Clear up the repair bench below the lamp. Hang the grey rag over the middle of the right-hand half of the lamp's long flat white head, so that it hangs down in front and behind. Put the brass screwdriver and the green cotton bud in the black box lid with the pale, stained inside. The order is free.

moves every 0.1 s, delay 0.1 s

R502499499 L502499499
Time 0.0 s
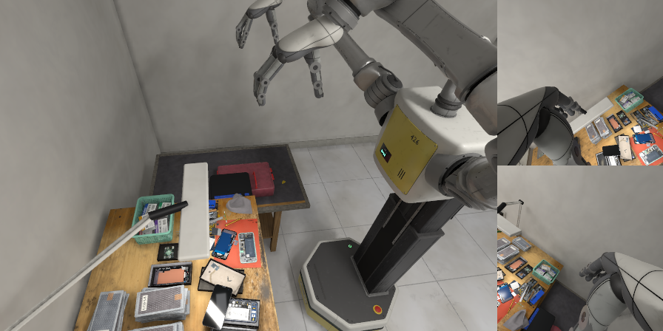C545 R511581477500600500401500487104t509490633i525612635m507613635r489613631e579580540 L524568372500600500599500513103t509510633i525388635m506387635r489387631e596553306

R502501499 L502501499
R502506499e498507499 L502506499e498508501
R502512499e497515498 L502514498e498516501
R501519499e497521498 L501520498e498522501
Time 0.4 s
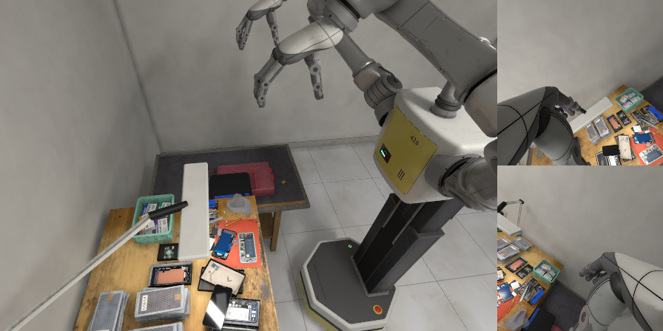C545 R511584477500600500401500487104t509490633i525612635m507613635r489613631e579583541 L524571372500600500599500513103t509510633i525388635m506387635r489387631e596555306

R501524498e498524500 L501525499e498524499
R501527499e499524501 L501527499e498525498
R502524499e499523500 L502524499e498524499
R502521499e499522499 L502521499e498523501
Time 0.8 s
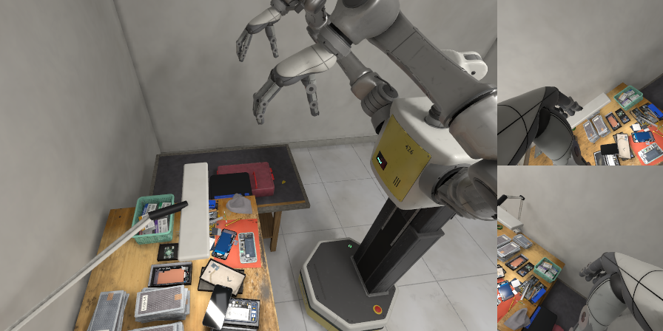C545 R511594476500600500401500487104t509490633i525612635m507613635r489613631e579592541 L524582372500600500599500513103t509510633i525388635m506387635r489387631e596565305

R503520499e498522498 L503520499e498523501
R502520499e497523498 L502521499e498523501
R501521499e497523499 L502522499e498523501
R501521499e498522499 L501521499e498523501
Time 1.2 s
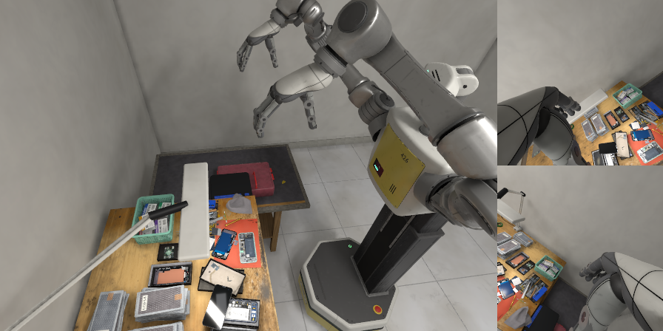C545 R511603476500600500401500487104t509490633i525612635m507613635r489613631e579602541 L524591372500600500599500513103t509510633i525388635m506387635r489387631e596574305

R502521499e498522499 L501520499e498523501
R502520499e498522499 L502520499e498522501
R502520499e498522499 L502520499e499522501
R502517499e497521498 L502518499e499522502
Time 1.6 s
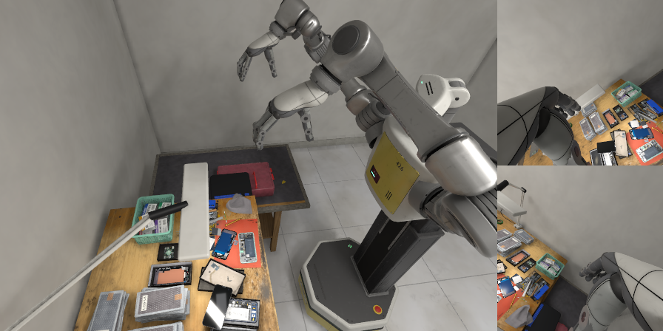C545 R511611476500600500401500487104t509490633i525612635m507613635r489613631e579608541 L524599372500600500599500513103t509510633i525388635m506387635r489387631e596581305

R502513499e496518496 L502514499e499519503
Le498511502
hold
hold
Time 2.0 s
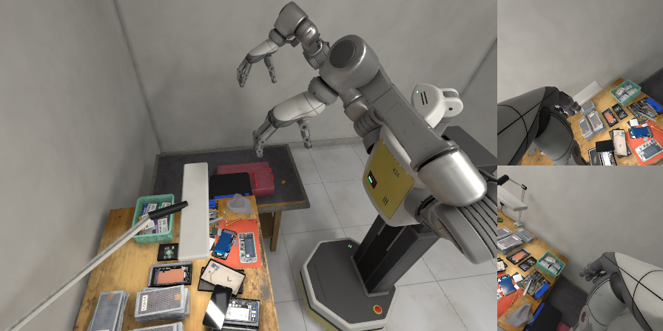C545 R511616477500600500401500487104t509490633i525612635m507613635r489613631e579615540 L524603372500600500599500513103t509510633i525388635m506387635r489387631e596588306

hold
hold
R501500499
Ri499500500m500496500
Ri497500500m499475496r499483501
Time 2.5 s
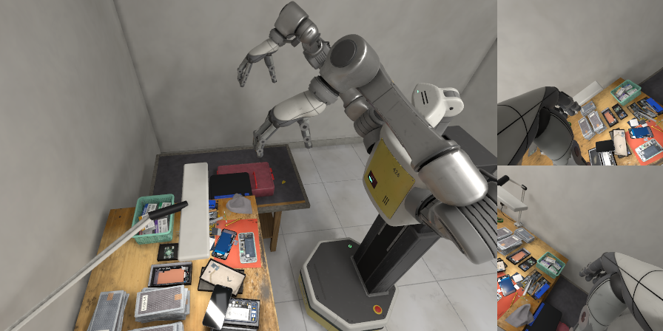C545 R511616476500600500401500487104t509490633i525612635m507613635r489613631e579615540 L524603372500600500599500513103t509510633i525388635m506387635r489387631e596588306

Ri494500500m499446477r499454491 L502500499
Ri493500499m500443458r500434460
Rm501465454r501451443
Rm501487471r502478452
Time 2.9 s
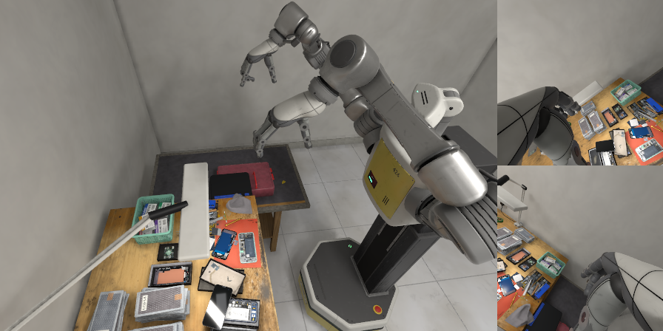C545 R511616477500600500401500487080t509490633i519612635m505560613r488565620e579615540 L524603372500600500599500513103t509510633i525388635m506387635r489387631e596588306

hold
Rm500498494r501500493
hold
hold
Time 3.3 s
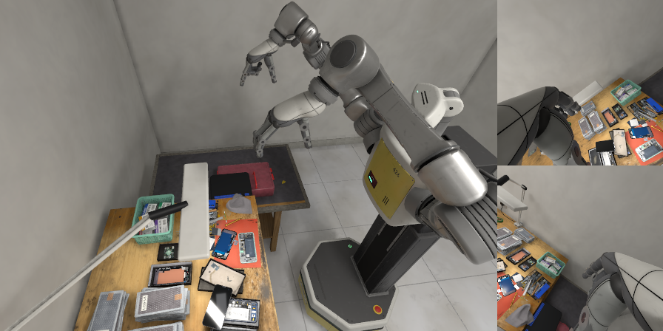C545 R511616477500600500401500487074t509490633i517612634m506547584r490543572e579615540 L524603372500600500599500513103t509510633i525388635m506387635r489387631e596588306

Rm500500499
hold
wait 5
R499508495500501500500t500503501i499497501 L504504491500501501500
R497520491500503500500t501506501i499490502 L506509481500503503500
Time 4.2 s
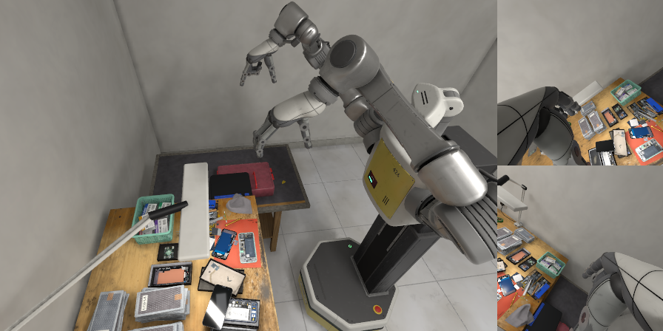C545 R511616476500600500401500487073t509490633i517612634m506547580r490543571e579615540 L524604372500600500599500513103t509510633i525388635m506387635r489387631e596588306

R494534485500505500500t502509500i500487501 L510516468501506505500
R492543481500506500500t502510500i500487500 L513521459501508506500
R490550479500506500500t501510500i500489498 L514525453501508506500
R489552479500507501500t502510498i500490494 L515526452501508507500e537531454
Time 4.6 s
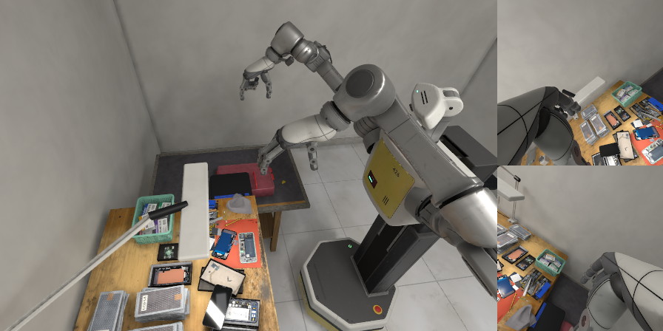C545 R508631471500600500400500494055t510501634i516597635m506547580r490543571e577618541 L527611359493600501600507504103t509510633i525388635m506387635r489387631e602595293

R489553480500507501500t502510494i500490491 L515526453501509507500e542533457
R490553480500507500500t502510491i500491490 L515526453501509507500e545534462
R490553480500507500500t502510490i500491494e479516490 L515526453501509506500e548534467
R489553480500507500500t502510494i501490498 L514526452501509506500
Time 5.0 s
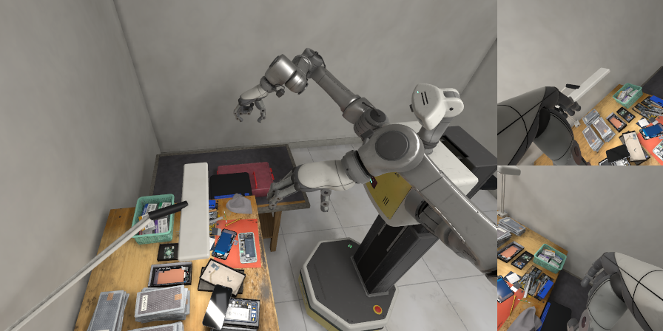C545 R503653462500600500400500504034t513514627i516583625m506547580r490543571e570625539 L533622339483598503598517492103t509510633i525388635m506387635r489387631e620608275

R489553480500508501500t502510497i501490500 L514526452501509507500
R489554480500509501500i500495500 L515526452501509507500
R489554481500510500500t501505500i501495500 L515526453501509507500
R489553481500511500500t501504500i501496500 L514526454501508507500
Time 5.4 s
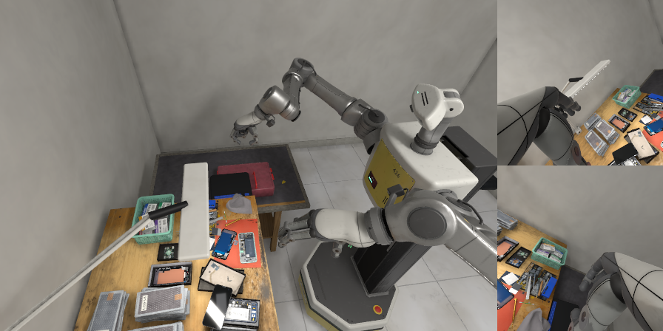C545 R498675454500600500401500516019t515525622i517574624m507547580r490543571e561633533 L538633320474596507594527480103t509510633i525388635m507387635r489387631e642621265

R489553481500514501500t501505500e472526475 L513525455501508506500
R489553481500516501500t501505500e472526470 L512523459501507506500
R489551481500517501500t500502499i500497499 L510517468501506505500
R489551482500519500500t500502500i499500500 L507511479500504503500
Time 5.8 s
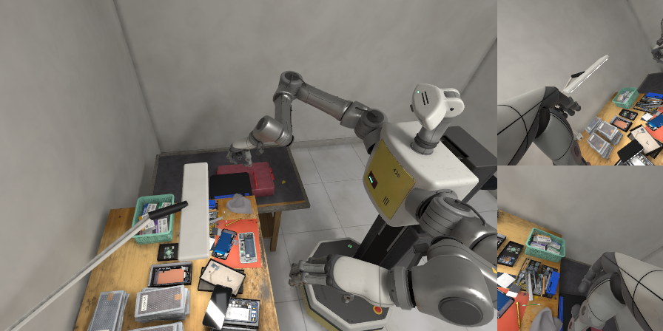C545 R493697446500600500407500536012t516530622i518570624m507547580r490543571e549644523 L542643302466593512588536470103t509510633i525388635m506387635r489387631e662629264

R490547484500520500500 L504505491
R491544486500520500500i500501500 L502501498
R492540487500520501500e483525465 L502499502500500500500
R492539486500520501500
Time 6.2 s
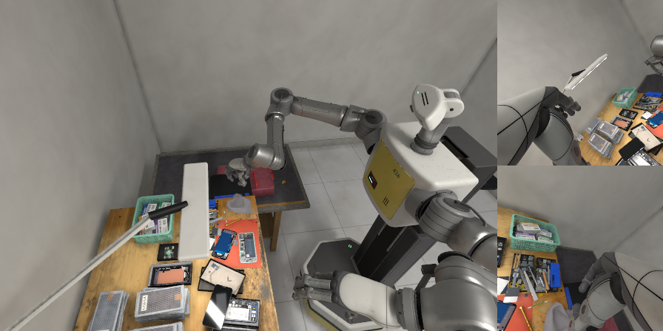C545 R489717439501600500420500560011t517532622i518570624m507547580r490543571e540657509 L543645298465593513587538468103t509510633i525388635m506387635r489387631e666630265

R493540486500519501500e488521464
R493544487500519501500e489518462
R493548489500517501500e492523464
R495553491500513500500e496530470
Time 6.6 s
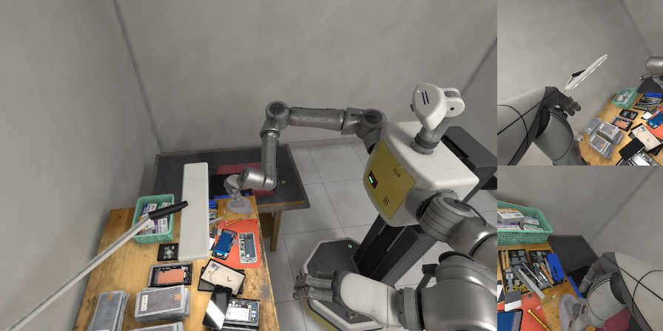C545 R485734433500600500440500580011t517532622i518570624m507547580r490543571e535665495 L544645298465593513587538468103t509510633i525388635m506387635r489387631e667630265

R497554495500508500500
R499551499500505501500
R500539500
R501527501
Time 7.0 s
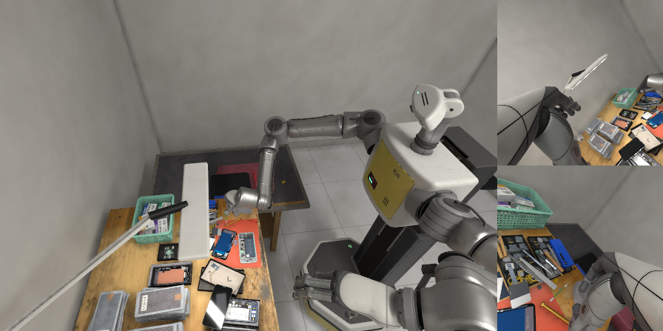C545 R483757430500600501450499586011t517532622i518570624m507547580r490543571e535680484 L544645298465593513587538468103t509510633i525388635m506387635r489387631e667630265

R501513501
L501499501
R501499501
hold
hold
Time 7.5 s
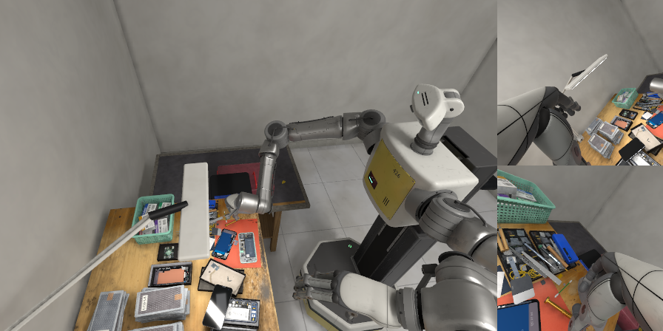C545 R484761430500600501449499586011t517532622i518570624m507547580r490543571e535683483 L544645298465593514587538468103t509510633i525388635m506387635r489387631e667630265

hold
L502498502
R502498502 L502498503
hold
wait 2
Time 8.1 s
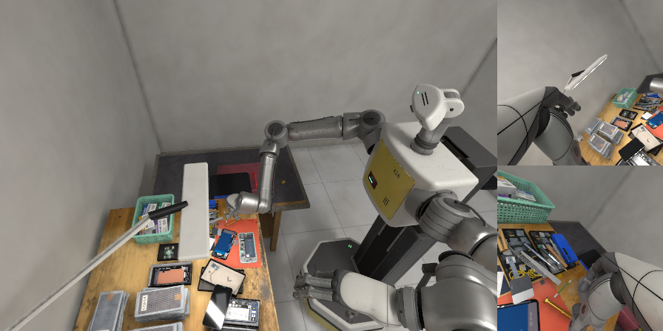C545 R484761431500600501449499586011t517532622i518570624m507547580r490543571e535683484 L544645298465593513587538468103t509510633i525388635m506387635r489387631e667630265

R501506501
R501514502499500500500
R502524502499501500500e502512493
R502529502
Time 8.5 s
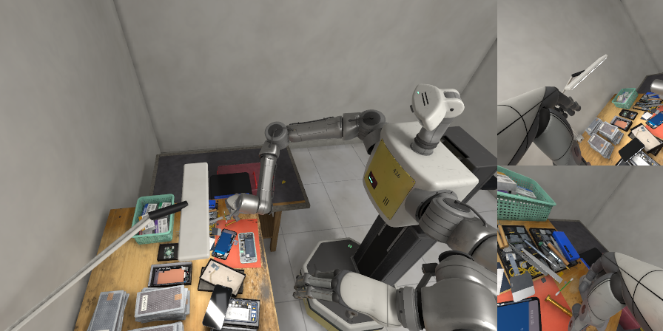C545 R484765431500600500449500586011t517532622i518570624m507547580r490543571e536684484 L544645298465593514587538468103t509510633i525388635m506387635r489387631e667630265

R502530502
R502527502
R501520501
R501514501
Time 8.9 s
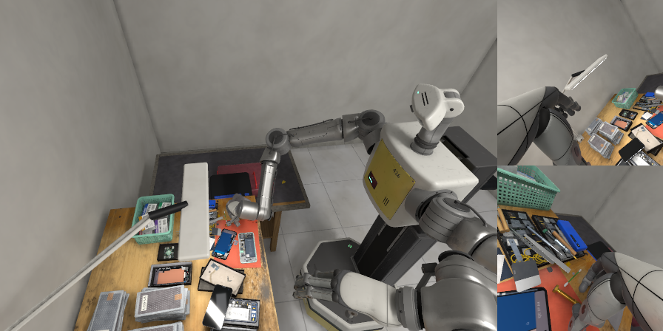C545 R484777431500600500450500587011t517532622i518570624m507547580r490543571e537691481 L544645298465593513587538468103t509510633i525388635m506387635r489387631e667630265

R501506501
R501502501
hold
hold
hold
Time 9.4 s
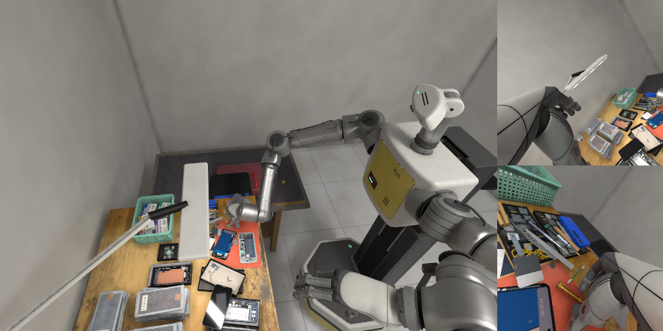C545 R484779431500600500450500587011t517532622i518570624m507547580r490543571e538693480 L544645298465593514587538468103t509510633i525388635m506387635r489387631e667630265

R501500501
Rt500502500i500498500
Rt501505500i500495500
Rt501505500
Rt501505500i501495500
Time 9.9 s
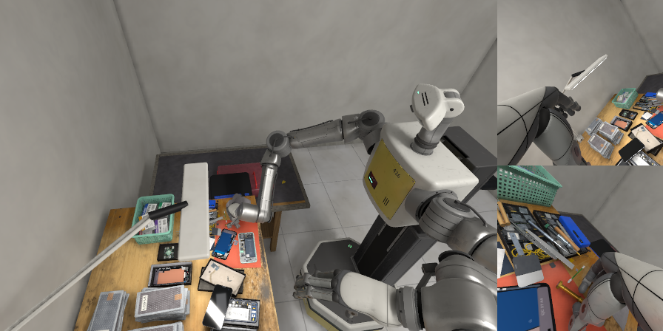C545 R484780431500600500450500587006t517535622i518567624m507547580r490543571e538693480 L544645298465593514587538468103t509510633i525388635m506387635r489387631e667630265

Rt501505500i501495500
Rt501505500i501495500
Rt501505500i500495500
Rt501505500i500495500
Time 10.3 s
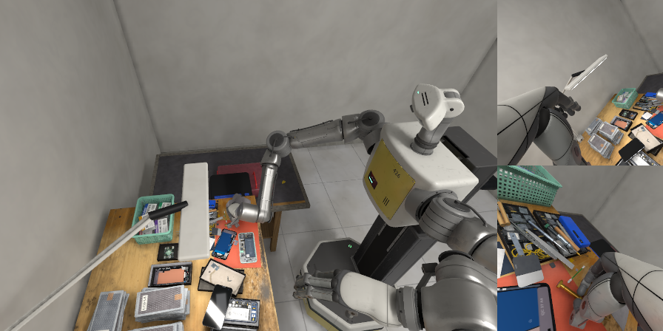C545 R484780431500600500450500587000t518540622i519562624m507547580r490543571e538693480 L544645298465593514587538468103t509510633i525388635m506387635r489387631e667630265

Rt500501499i500498499
R501501501t500503498i500496497m500500499r500500499
Rt500506497i501493496m500500497r500500497
Rt500508497i501492496m500500496
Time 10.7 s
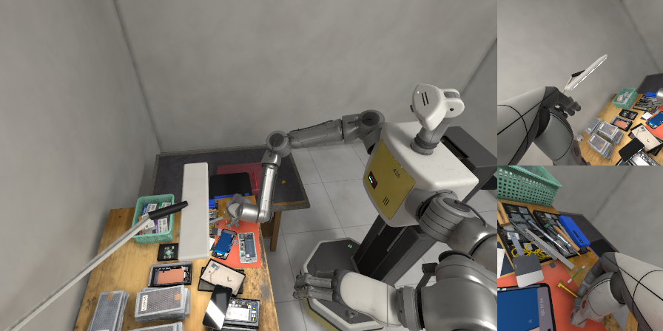C545 R484780431500600500450500587000t518542622i519561623m507547580r490543571e538694480 L544645298465593514587538468103t509510633i525388635m506387635r489387631e667630265

Rt500507498i501493497r500500497
R501500500t500507497m500500497r500500497
Rt500507497m500500497r500500497
Rt500507497m500500497r500500497
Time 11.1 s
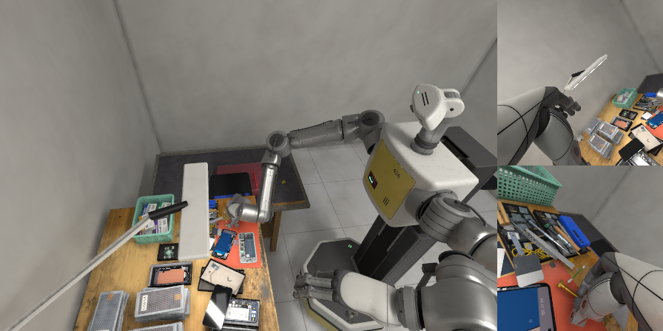C545 R484780431500600500450500587000t518542622i519560623m507547575r490543567e538694480 L544645298465593514587538468103t509510633i525388635m506387635r489387631e667630265

R501501501t500507498m500500497r500500497
hold
Rt500507498m500500497r500501497
hold
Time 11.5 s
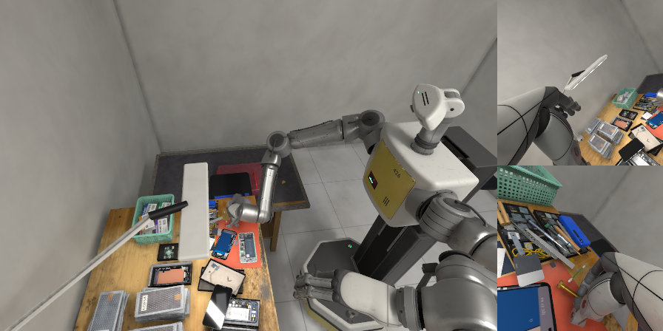C545 R484780431500600500450500587000t518542622i519560623m507547572r490543563e538694480 L544645298465593514587538468103t509510633i525388635m506387635r489387631e667630265

Rt500507497m500500497
Rt500507497m500501498r499501499
Rt500507498m500501498
Rt500507498m500502499r499502499
